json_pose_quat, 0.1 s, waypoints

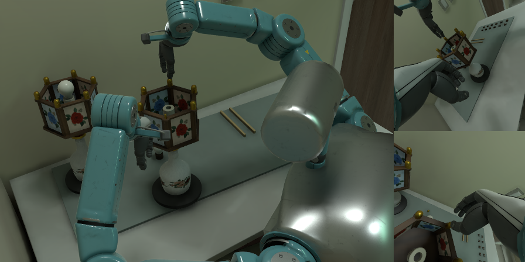R 609 -133 366, 4 5 -100, 70 -72 -1, 21, tips 15 30 123, 24 66 125, 6 67 125. L 496 141 313, 0 0 -100, -50 87 0, 24, tips 15 -27 124, 24 -66 125, 6 -66 125. Base. Camera 2 682 927, 43 -67 -60, -86 -51 -5
{"right": {"position": [0.609, -0.133, 0.366], "rotation": [0.017, -0.926, -0.375, -0.030], "gripper": 0.021, "thumb": [0.015, 0.030, 0.123], "index": [0.024, 0.066, 0.125], "middle": [0.006, 0.067, 0.125]}, "left": {"position": [0.496, 0.141, 0.313], "rotation": [0.001, -0.257, 0.966, -0.002], "gripper": 0.024, "thumb": [0.015, -0.027, 0.124], "index": [0.024, -0.066, 0.125], "middle": [0.006, -0.066, 0.125]}, "base": [0.000, 0.000, 0.000]}

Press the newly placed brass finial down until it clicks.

{"right": {"position": [0.616, -0.135, 0.371], "rotation": [0.009, -0.927, -0.375, -0.024], "gripper": 0.026, "thumb": [0.015, 0.026, 0.125], "middle": [0.006, 0.066, 0.125]}, "left": {"position": [0.500, 0.140, 0.313], "rotation": [0.000, -0.257, 0.966, -0.001], "index": [0.024, -0.067, 0.125], "middle": [0.006, -0.067, 0.125]}}
